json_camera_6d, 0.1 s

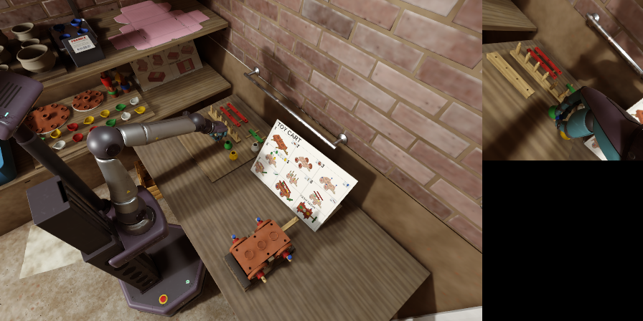R -115 -110 1234, 2 58 81, 66 -62 43, 4, tips 14 37 124, 25 55 126, 7 57 125, -10 43 56, -22 42 51. Base. Camera 1865, -1 -59 -81
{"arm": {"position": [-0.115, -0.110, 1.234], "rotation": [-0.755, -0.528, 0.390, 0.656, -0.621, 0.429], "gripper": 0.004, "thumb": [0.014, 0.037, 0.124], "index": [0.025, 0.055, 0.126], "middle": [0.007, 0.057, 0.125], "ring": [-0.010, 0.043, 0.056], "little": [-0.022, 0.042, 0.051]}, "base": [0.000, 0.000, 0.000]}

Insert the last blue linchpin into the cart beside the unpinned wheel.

{"arm": {"position": [-0.084, -0.067, 1.191], "rotation": [-0.719, -0.557, 0.415, 0.694, -0.597, 0.403], "gripper": 0.000, "thumb": [0.016, 0.049, 0.121], "index": [0.023, 0.048, 0.123], "middle": [0.006, 0.051, 0.123], "ring": [-0.011, 0.043, 0.056], "little": [-0.022, 0.042, 0.051]}, "base": [0.000, 0.000, 0.000]}
